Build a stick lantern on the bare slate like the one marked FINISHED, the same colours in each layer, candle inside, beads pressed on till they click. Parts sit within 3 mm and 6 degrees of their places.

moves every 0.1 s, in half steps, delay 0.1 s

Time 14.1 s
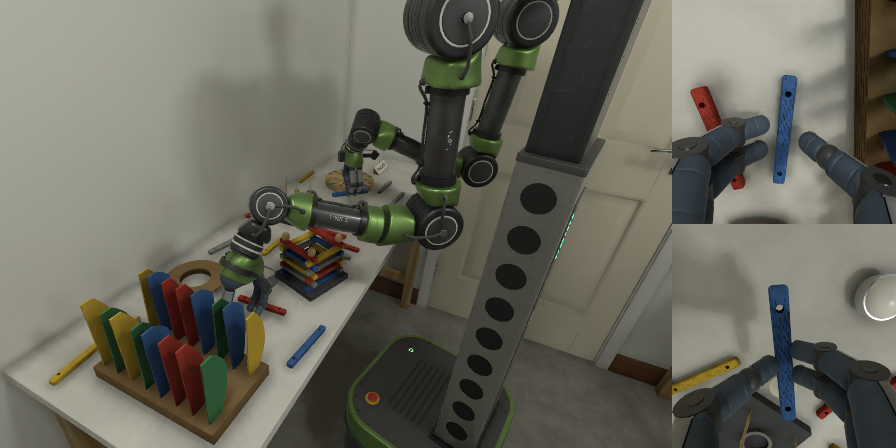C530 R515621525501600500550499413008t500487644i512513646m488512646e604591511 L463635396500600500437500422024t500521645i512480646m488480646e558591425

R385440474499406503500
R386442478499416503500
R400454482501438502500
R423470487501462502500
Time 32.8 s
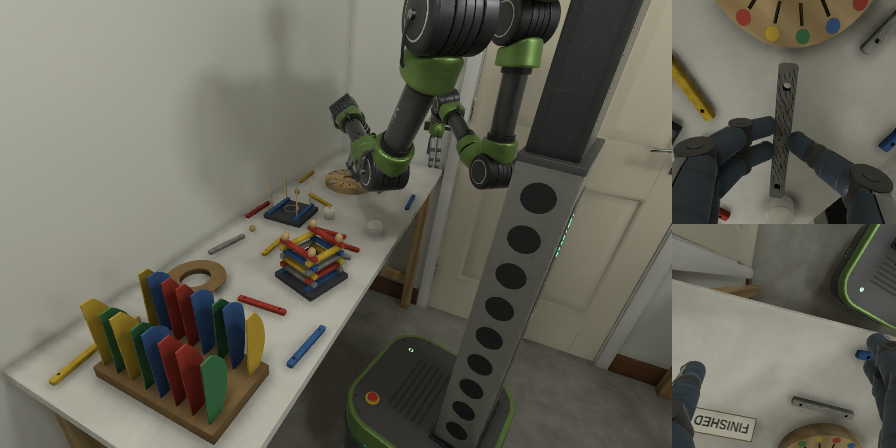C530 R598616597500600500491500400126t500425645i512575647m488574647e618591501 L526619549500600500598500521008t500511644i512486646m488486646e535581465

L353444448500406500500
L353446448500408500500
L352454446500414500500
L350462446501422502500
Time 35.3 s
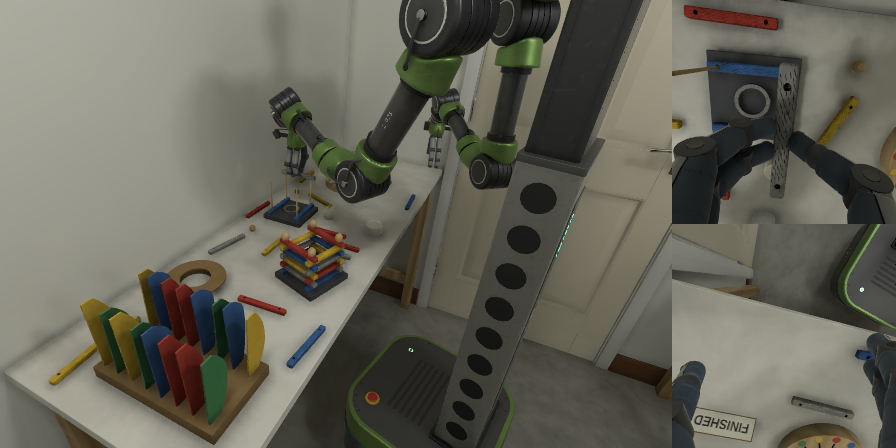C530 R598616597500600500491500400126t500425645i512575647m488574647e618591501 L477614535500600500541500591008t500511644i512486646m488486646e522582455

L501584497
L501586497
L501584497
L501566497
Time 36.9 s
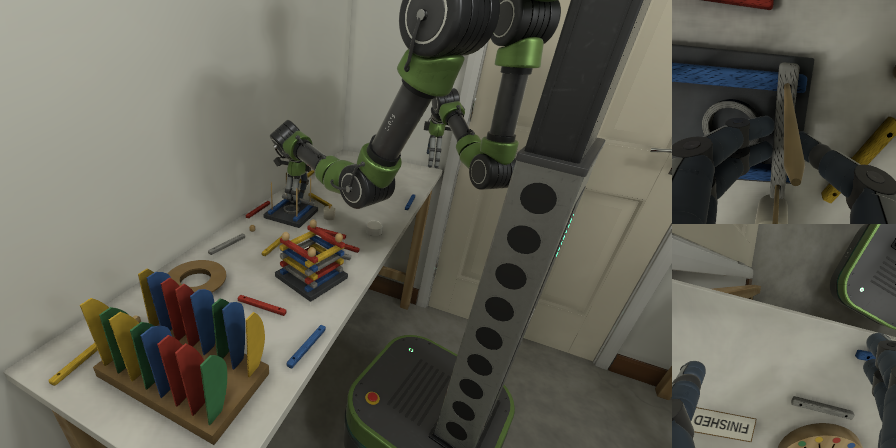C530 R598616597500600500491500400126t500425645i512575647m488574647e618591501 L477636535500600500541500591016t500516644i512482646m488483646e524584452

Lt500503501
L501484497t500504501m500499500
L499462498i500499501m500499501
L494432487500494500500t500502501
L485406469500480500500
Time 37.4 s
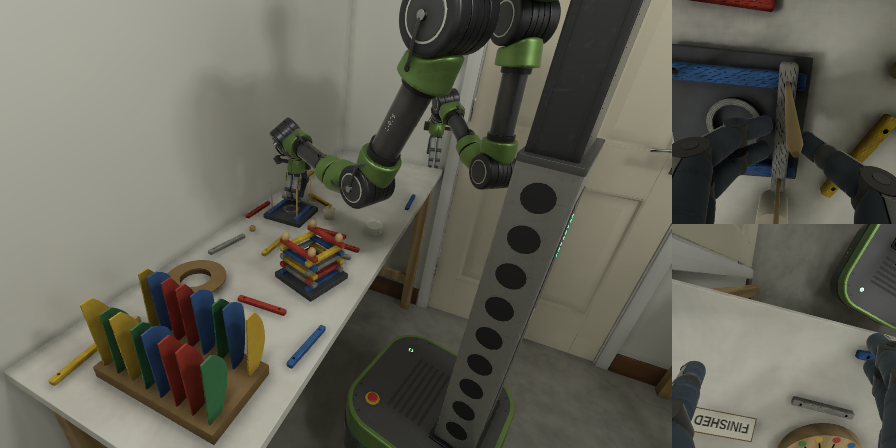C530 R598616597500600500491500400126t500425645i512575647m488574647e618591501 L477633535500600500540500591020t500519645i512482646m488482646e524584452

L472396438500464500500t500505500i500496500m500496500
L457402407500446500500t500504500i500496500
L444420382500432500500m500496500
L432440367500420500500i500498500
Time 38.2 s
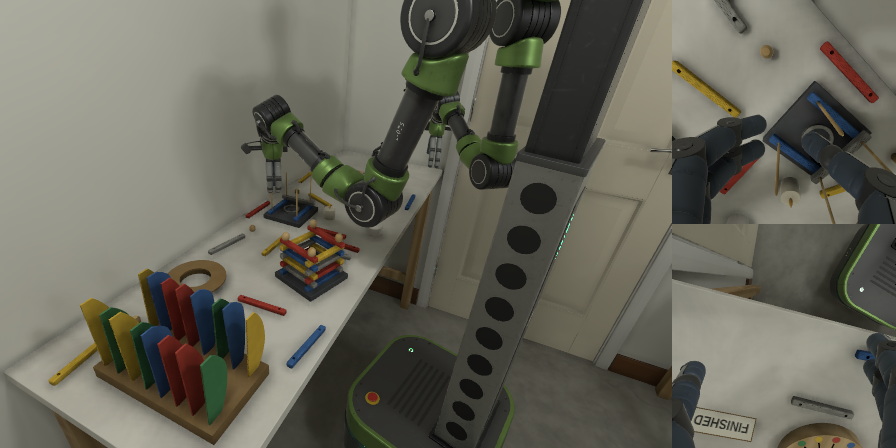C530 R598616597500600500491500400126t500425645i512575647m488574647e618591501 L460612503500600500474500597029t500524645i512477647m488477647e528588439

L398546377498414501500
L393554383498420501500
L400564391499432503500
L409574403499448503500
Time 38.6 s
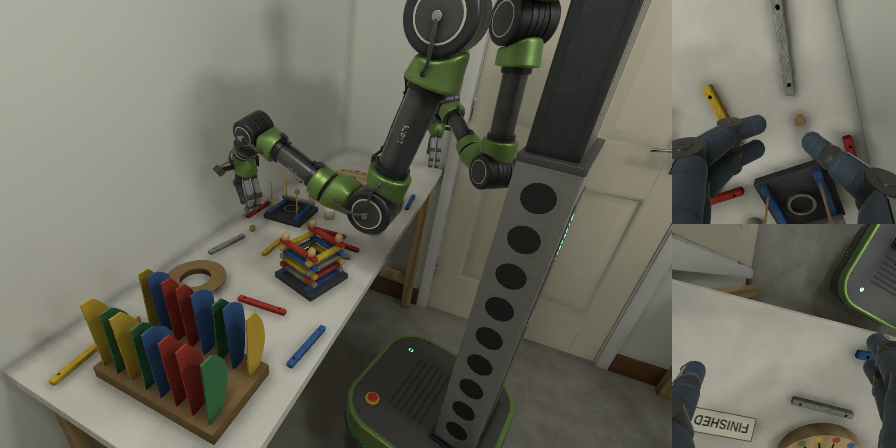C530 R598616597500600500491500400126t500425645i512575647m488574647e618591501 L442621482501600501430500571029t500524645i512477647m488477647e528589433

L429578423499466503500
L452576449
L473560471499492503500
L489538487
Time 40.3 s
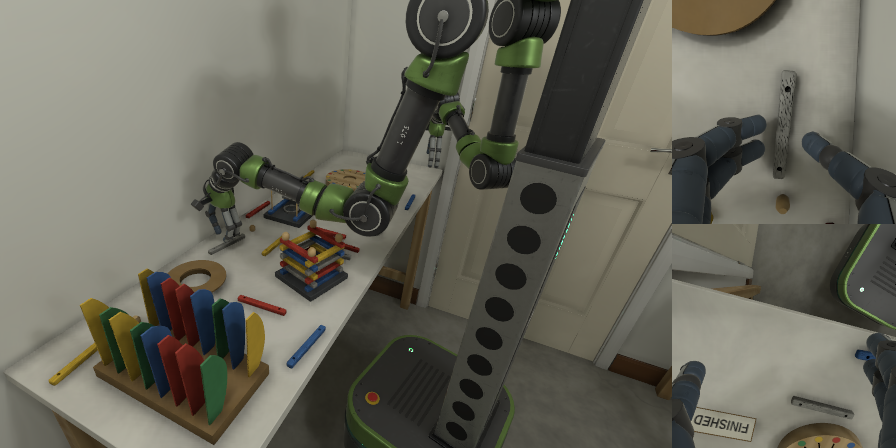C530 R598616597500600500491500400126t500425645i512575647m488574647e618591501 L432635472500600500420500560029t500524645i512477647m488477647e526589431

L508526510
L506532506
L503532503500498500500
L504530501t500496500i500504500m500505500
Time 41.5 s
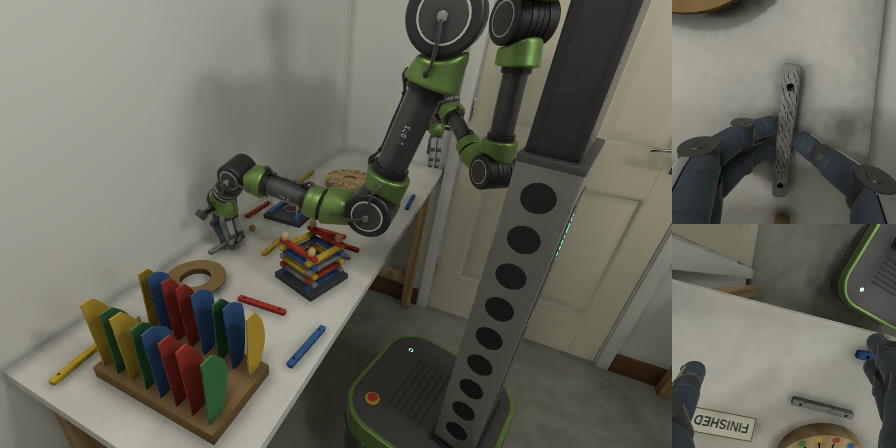C530 R598616597500600500491500400126t500425645i512575647m488574647e618591501 L433642474500600500419500559011t500516646i512487647m488487647e527589431

Lt500492496i500506497m500506497
Lt500484492i500512494m500512494
Lt500479489i500516492m500517492
L502494499t500481491
L503472501502502499500i500516493
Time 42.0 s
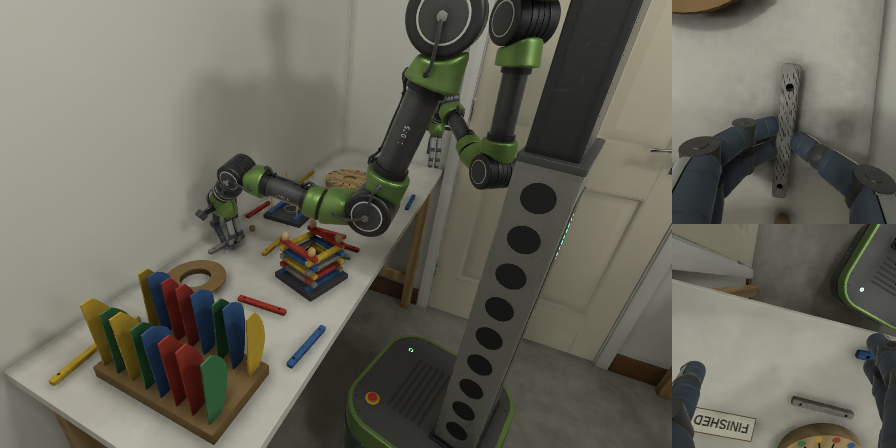C530 R598616597500600500491500400126t500425645i512575647m488574647e618591501 L433642474500600500419500559008t500513644i512488646m488488647e527589431

L508446506502506499500
L525422523500528500500
L547412545500552500500
L563416560500576500500
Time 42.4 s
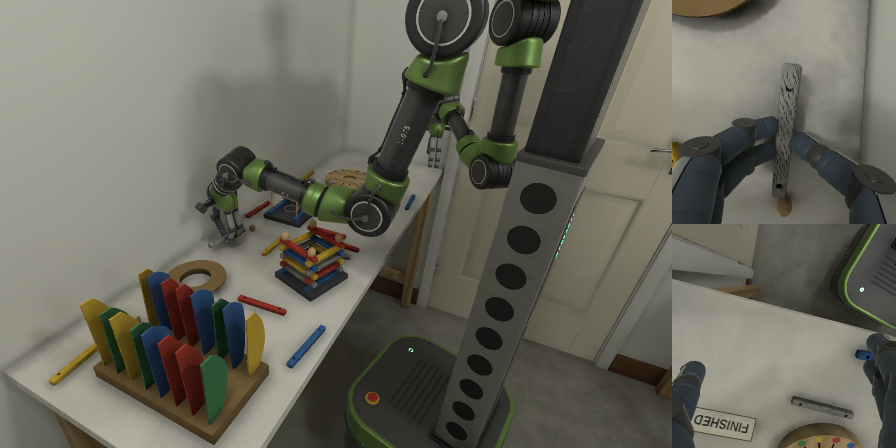C530 R598616597500600500491500400126t500425645i512575647m488574647e618591501 L434636475500600500422500562008t500513644i512488646m488488647e527589432

L575426569500590500500
L578436572499600498500
L576442573499604498500
L573442576501604497500
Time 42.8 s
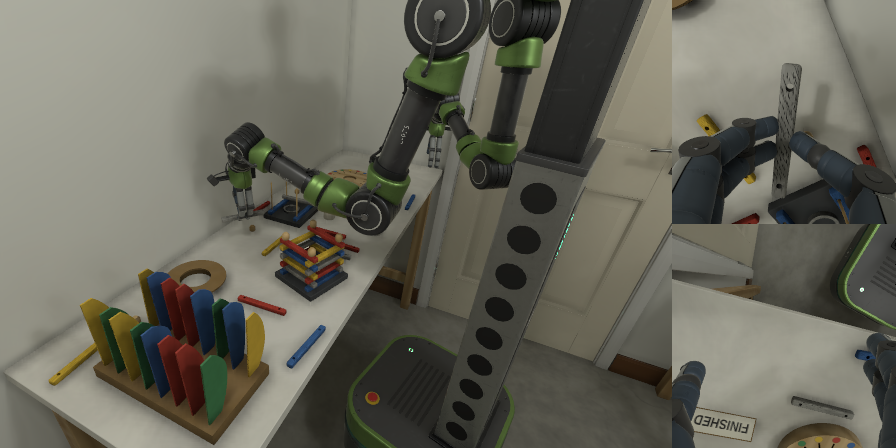C530 R598616597500600500491500400126t500425645i512575647m488574647e618591501 L444624485500600500456500590008t500513644i512488646m488488647e528589433

L568440580502604499500
L566440587502598499500
L563442590502588499500
L555456580501564497500
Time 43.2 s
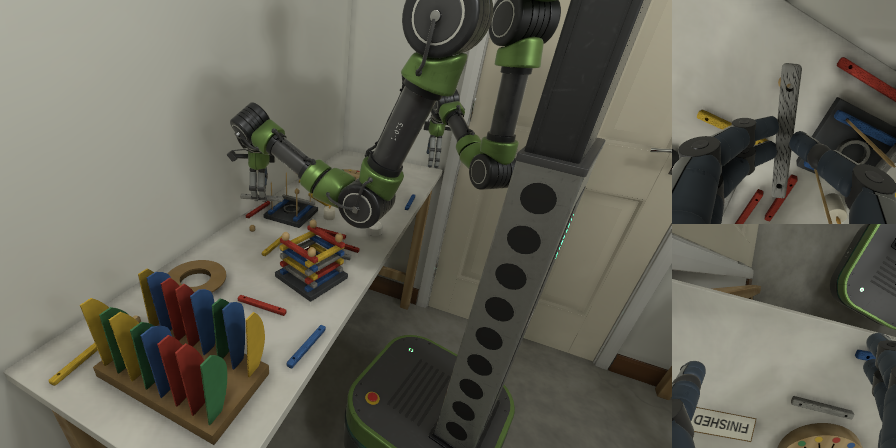C530 R598616597500600500491500400126t500425645i512575647m488574647e618591501 L455615497499600500511500599008t500513644i512488646m488488647e523587438

L546472565499540498500
L529486541499520498500
L516494522
hold
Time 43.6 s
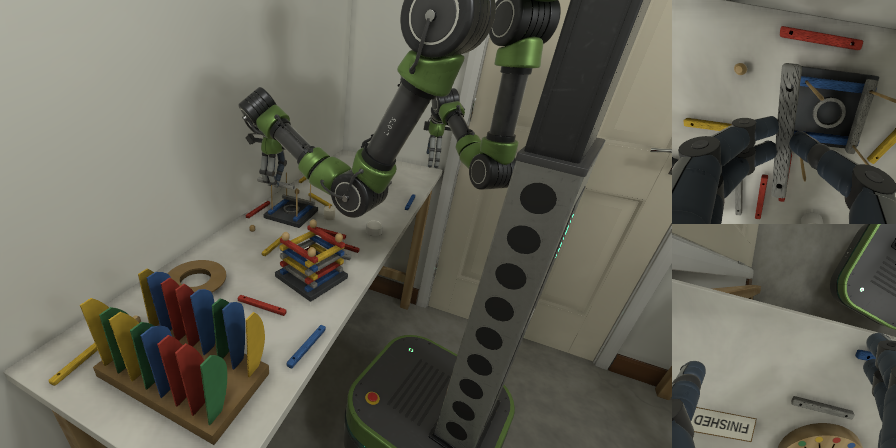C530 R598616597500600500491500400126t500425645i512575647m488574647e618591501 L463609509500600499539501592008t500513644i512488646m488488647e520585444

hold
L502500499502500499500
hold
Lt500483492m500517492
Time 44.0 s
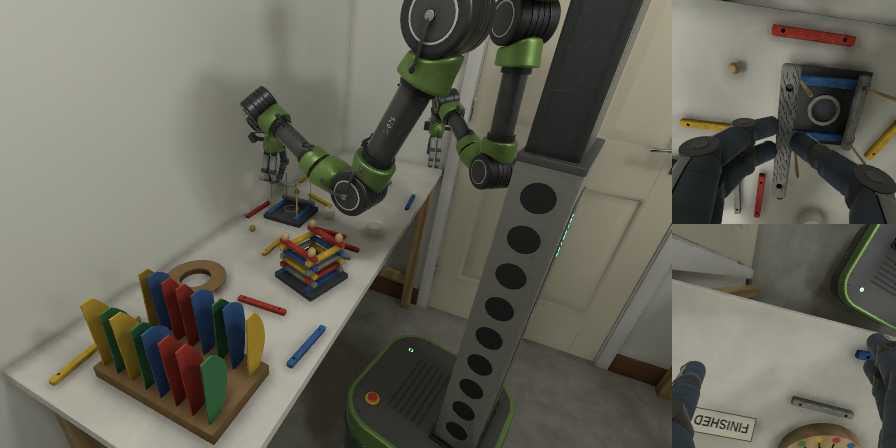C530 R598616597500600500491500400126t500425645i512575647m488574647e618591501 L463609510500600500540500592008t500513644i512488646m488488647e520585445

L502498499
L511500507
L520500514500502500500
L526504519
L523506517
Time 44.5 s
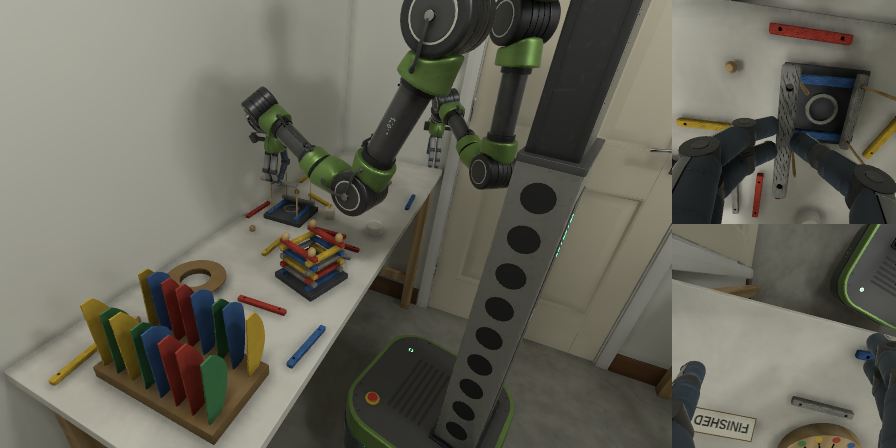C530 R598616597500600500491500400126t500425645i512575647m488574647e618591501 L465609511501600500540500592008t500513644i512488646m488488646e520585445

L517510511
L510512505
L504516501
L502522499
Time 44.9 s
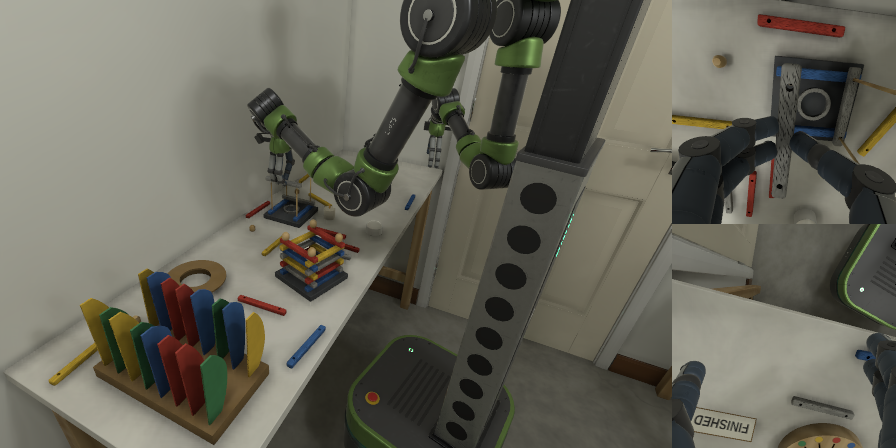C530 R598616597500600500491500400126t500425645i512575647m488574647e618591501 L468611513501600500541500591008t500513644i512488646m488488646e522585445

L500540500
L501560497
L501576497
L501584497
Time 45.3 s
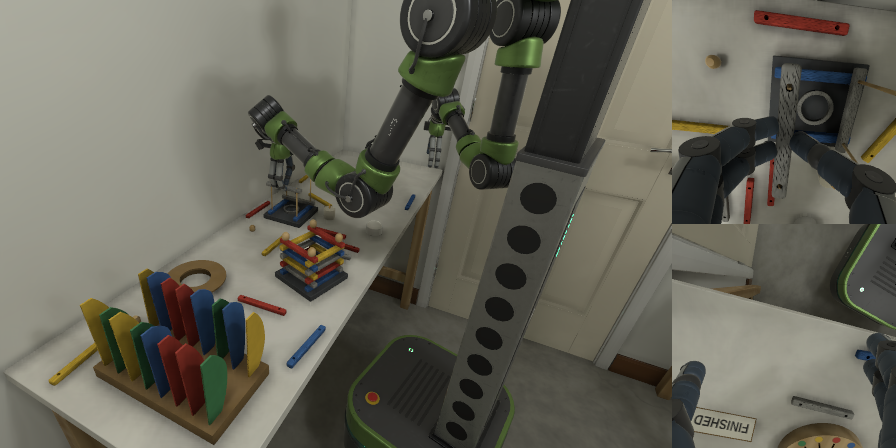C530 R598616597500600500491500400126t500425645i512575647m488574647e618591501 L468616514501600500541500591008t500513644i512488646m488488646e523586444

L501586497
L501582497
L501566497
L501544497
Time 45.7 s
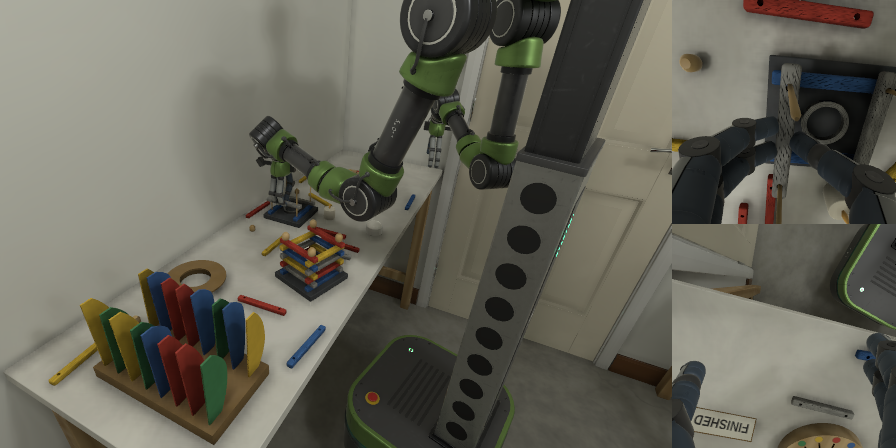C530 R598616597500600500491500400126t500425645i512575647m488574647e618591501 L468631514501600500541500591008t500513644i512488646m488488646e525587442

L502522499
hold
hold
hold
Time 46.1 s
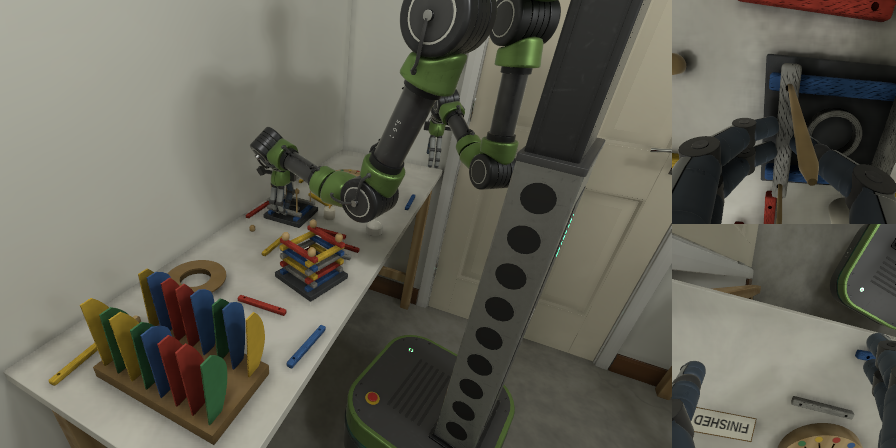C530 R598616597500600500491500400126t500425645i512575647m488574647e618591501 L468635514501600500541500591008t500513644i512488646m488488646e526587442

Lt500487495i500513495m500513494
Lt500496498i500504498m500505498
Lt500501500i500499500m500499500
Lt500502500i500498500m500498500
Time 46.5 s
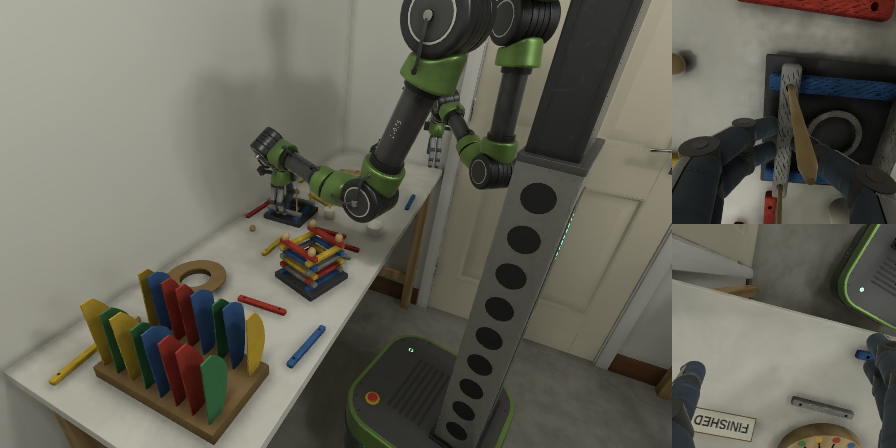C530 R598616597500600500491500400126t500425645i512575647m488574647e618591501 L468635514500600500541500591010t500514644i512488646m488488646e526587442

Lt500502500i500497500m500497500
Lt500503500i500497500m500497500
hold
Lt500501500i500497500m500496500
L499494498t500501500i500497500
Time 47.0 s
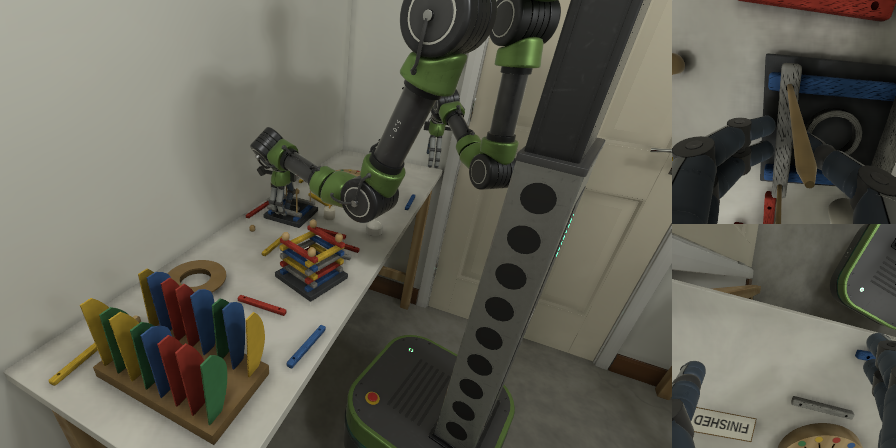C530 R598616597500600500491500400126t500425645i512575647m488574647e618591501 L468636514501600500541500591017t500518644i512484646m488484647e526587442

L501474497t500501501
L501448496
L502418487t500501501
L502398470500502500500t500502500i500499500m500499500
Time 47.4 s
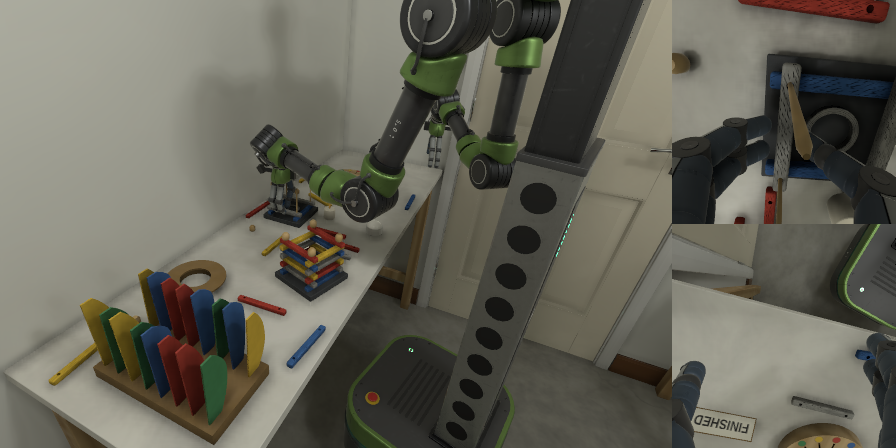C530 R598616597500600500491500400126t500425645i512575647m488574647e618591501 L468631513500600500541500591021t500519645i512481646m488481647e526587442

L506398439
L515412408500504500500
L531446383
L549480373498504501500
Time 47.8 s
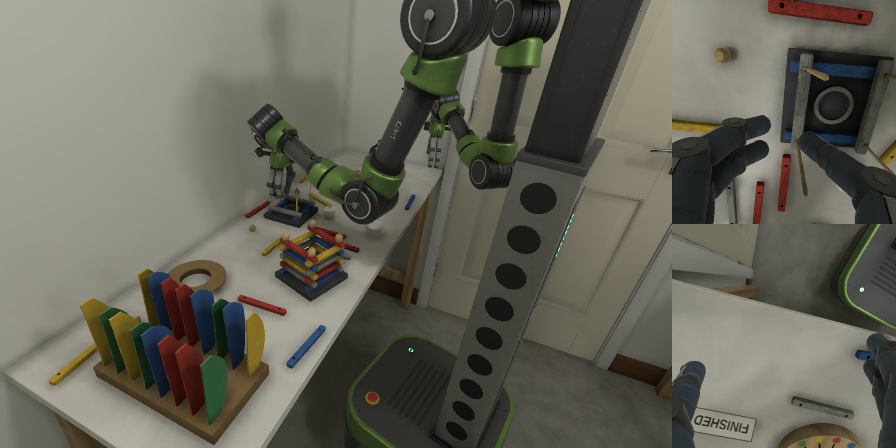C530 R598616597500600500491500400126t500425645i512575647m488574647e618591501 L468617506500600500542500591023t500521645i512481646m488480647e526587440

L576516383498504501500
L602542403
L624558431499504498500
L635562457
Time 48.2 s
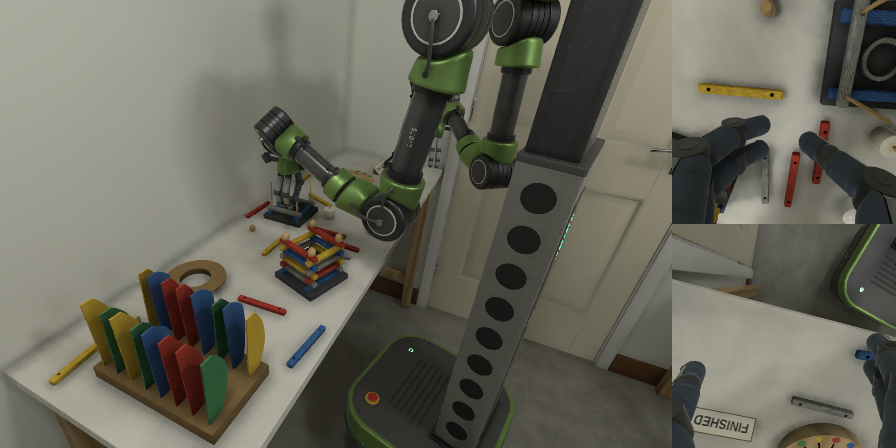C530 R598616597500600500491500400126t500425645i512575647m488574647e618591501 L478617488500600500543500590024t500521645i512480646m488480647e539591429

L635564474499504498500
L622562485
L594560490500502500500
L566554496
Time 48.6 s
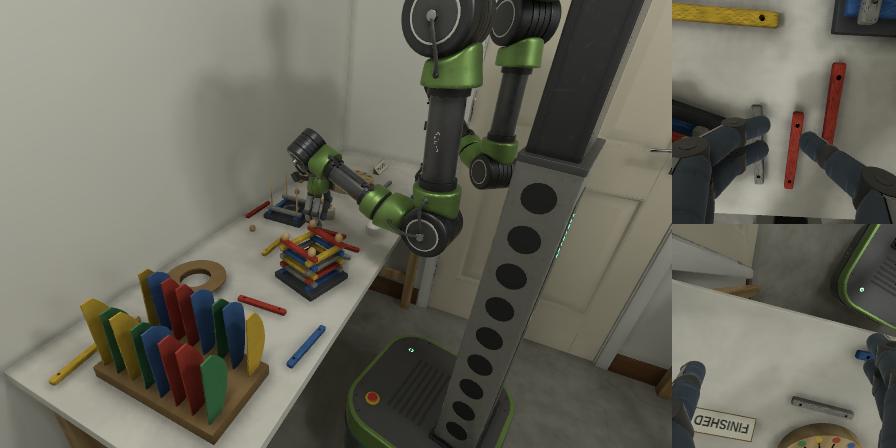C530 R598616597500600500491500400126t500425645i512575647m488574647e618591501 L499627482500600500545500589024t500521645i512480646m488480647e558591416

L539538497
hold
hold
hold
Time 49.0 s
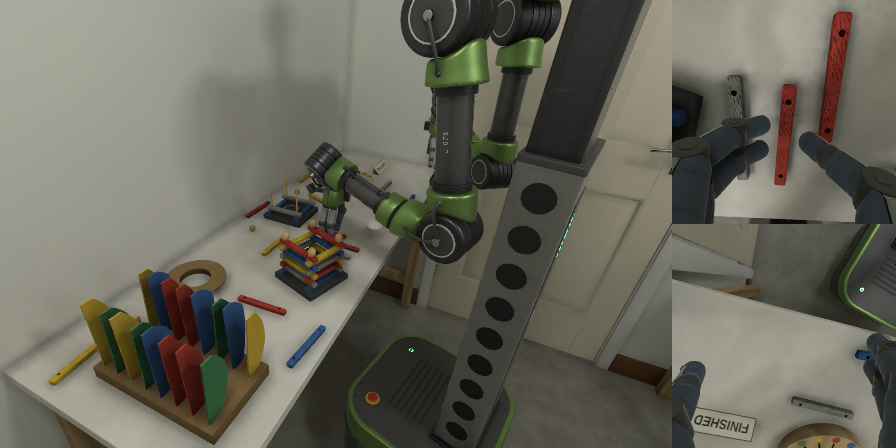C530 R598616597500600500491500400126t500425645i512575647m488574647e618591501 L507634482500600500545500589024t500521645i512480646m488480647e563589410

hold
hold
L507508495
L511518496
L513528495
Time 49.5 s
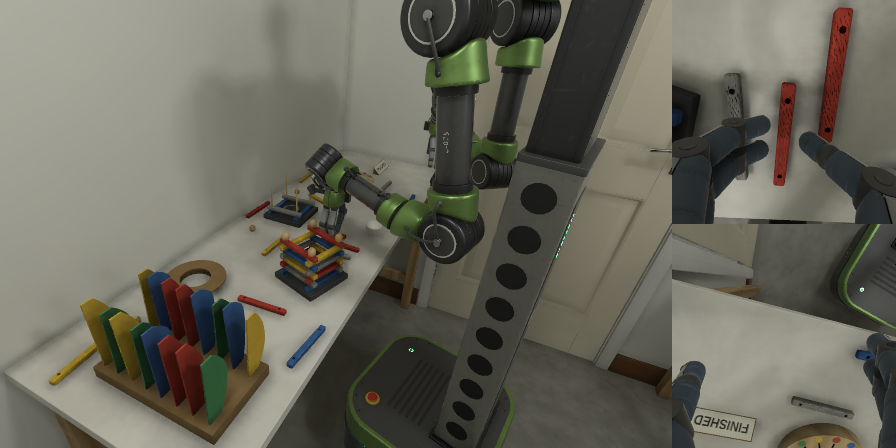C530 R598616597500600500491500400126t500425645i512575647m488574647e618591501 L508635482500600500545500589024t500521645i512480646m488480647e564589409

L509534497500498500500
L506534498
L503530497t500496500i500504500m500504500
L501520497m500505500
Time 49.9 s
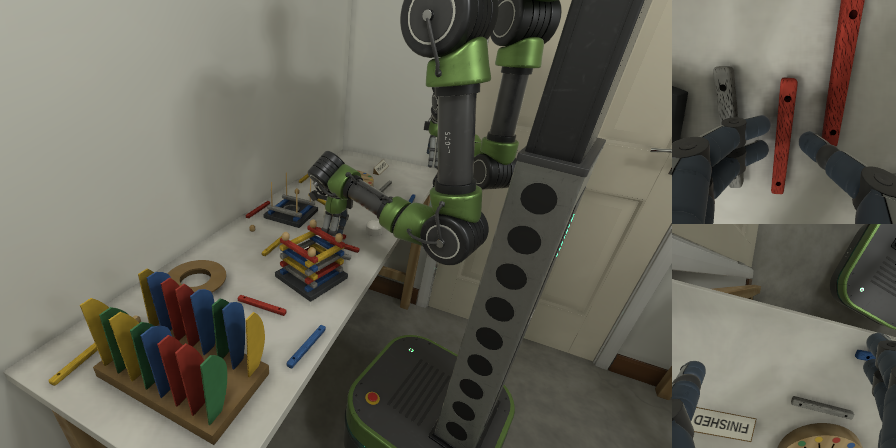C530 R598616597500600500491500400126t500425645i512575647m488574647e618591501 L509640481500600500545500589024t500521645i512480646m488480647e565589408

Lt500496500i500505500m500505500
Lt500496500i500505500m500505500
Lt500496500i500505500m500505500
Lt500496500i500505500m500505500
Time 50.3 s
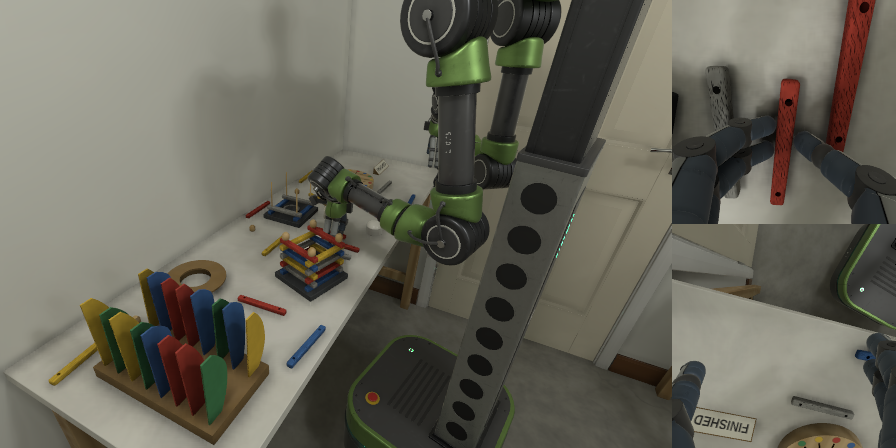C530 R598616597500600500491500400126t500425645i512575647m488574647e618591501 L509642481500600500545500589014t500516645i512485646m488486647e565588408

Lt500499500i500501500m500501500
Lt500492496i500506497m500506497
Lt500484492i500512494m500512494
Lt500480490i500516493m500516493
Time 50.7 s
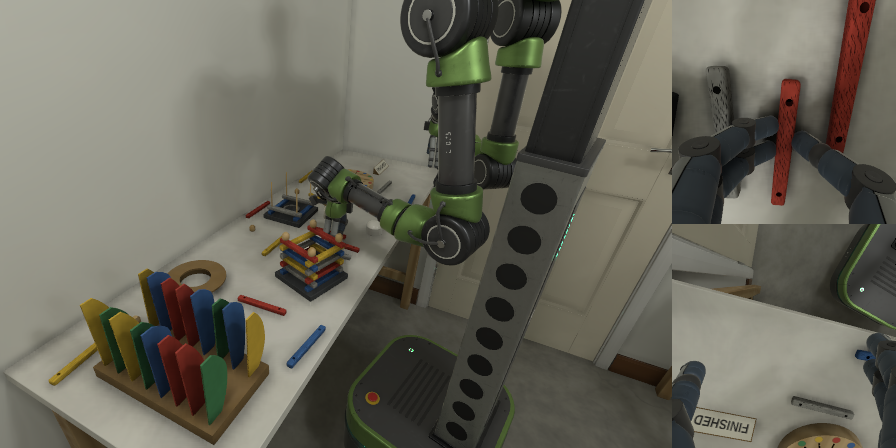C530 R598616597500600500491500400126t500425645i512575647m488574647e618591501 L509642481500600500545500590010t500514645i512488646m488487647e565588408

L500496500m500516493
L500476500501502502500
L497452503501506502500
L493442509500528500500
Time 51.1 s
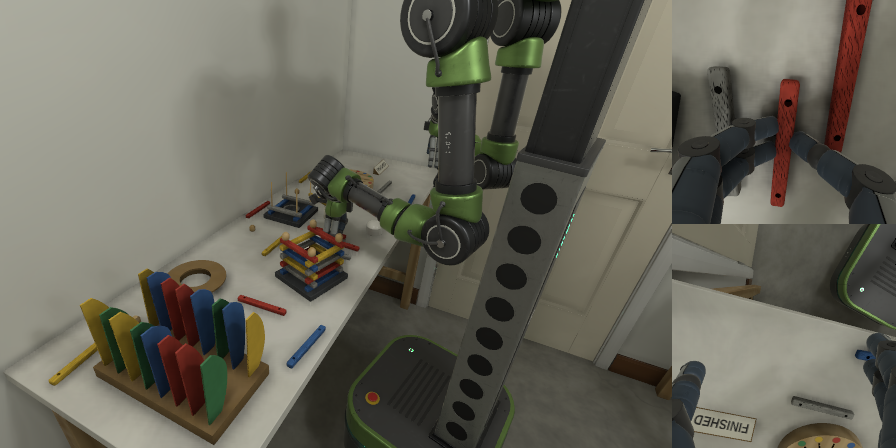C530 R598616597500600500491500400126t500425645i512575647m488574647e618591501 L509641481500600500545500589008t500513644i512488646m488488646e565588408

L484446516500554500500
L478458522500578500500
L474468528501590502500
L473476531511592513500
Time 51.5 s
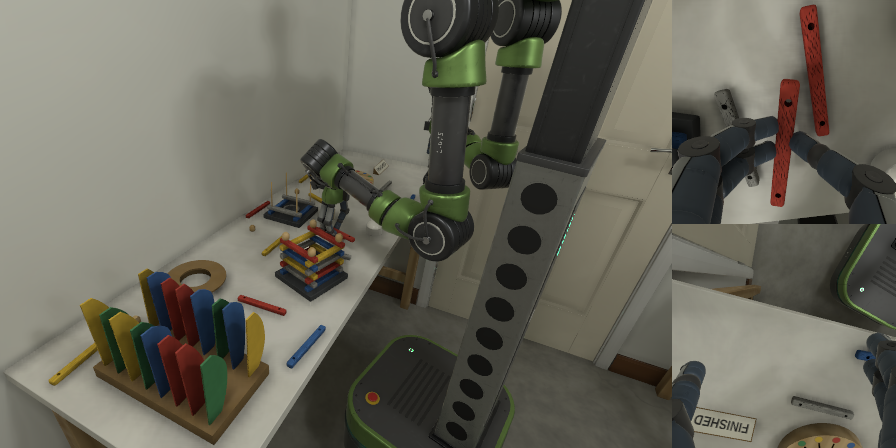C530 R598616597500600500491500400126t500425645i512575647m488574647e618591501 L507633484499600500569500573008t500513644i512488646m488488646e559590413

L473482533524588526500
L477486531531584536500
L479490531532582544500
L482492527527582548500
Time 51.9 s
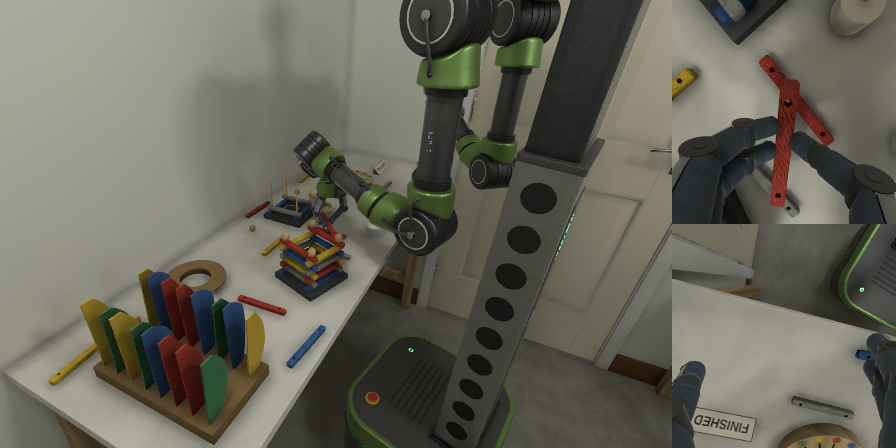C530 R598616597500600500491500400126t500425645i512575647m488574647e618591501 L502630490488598514594506533008t500513644i512488646m488488646e553591418

L484494527520582552500
L488496525512584553500
L491496524506586553500
L495496521499586553500
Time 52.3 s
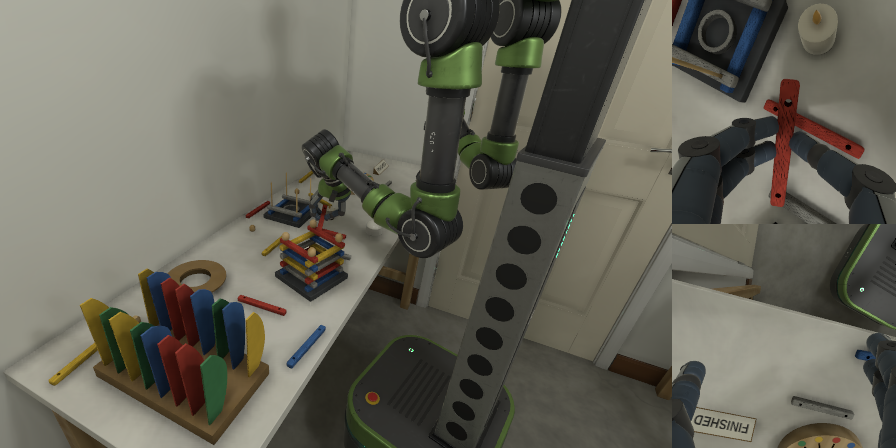C530 R598616597500600500491500400126t500425645i512575647m488574647e618591501 L499629495473590534594532491008t500513644i512488646m488488646e555591416

L496494518492586551500
L500492517488586551500
L502490518483588548500
L504490518480588547500
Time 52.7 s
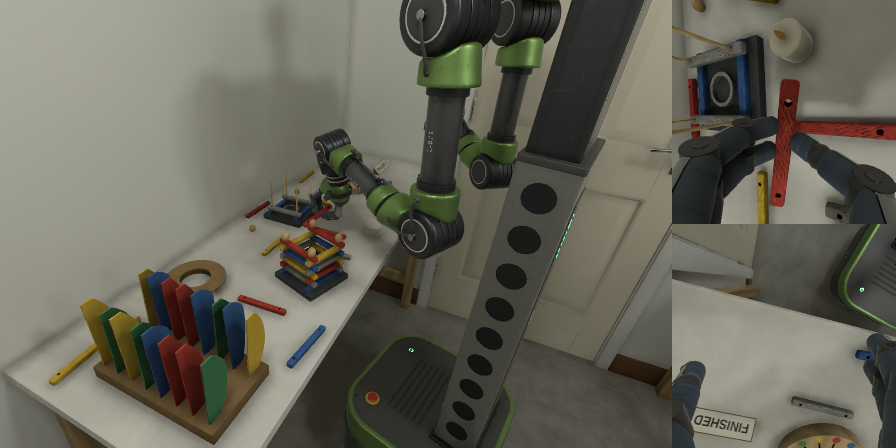C530 R598616597500600500491500400126t500425645i512575647m488574647e618591501 L498628498467583545567554450008t500513644i512488646m488488646e555591414

L506488517475588545500
L509486514472586541500
L511484513468586541500
L511484513464586538500
